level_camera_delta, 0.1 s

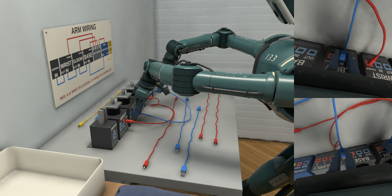R 49 382 1185, -33 94 9, -26 0 -96, 14. L -55 430 1035, -34 93 10, -28 0 -96, 22. Base. Camera 483, -1 34 94, 100 3 0

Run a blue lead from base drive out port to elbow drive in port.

R500500500500500500486 L501496499500500500507 B500500500
